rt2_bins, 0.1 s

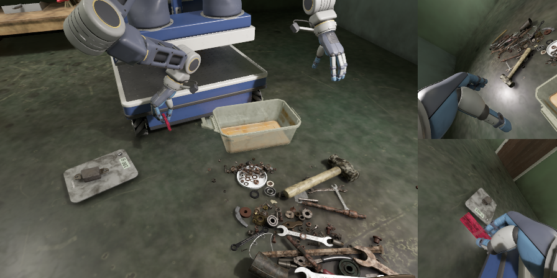R 400 -171 144, 1 0 -100, 7 -100 0, 3, tips 13 29 104, 17 45 106, 3 45 105, -11 38 102. L 551 344 278, 0 0 -100, -100 0 0, 81, tips 13 10 103, 18 -89 104, 3 -89 105, -11 -90 102. Camera 1187 -274 666, -74 25 -62, 35 94 -5

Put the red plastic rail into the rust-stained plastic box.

0 131 147 129 127 128 127 255 128 128 128 128 128 128 128 128 128 128 128 128 116 139 129 128 128 128 0 128 128 128 128 128 128 128 128 128 128 128 128
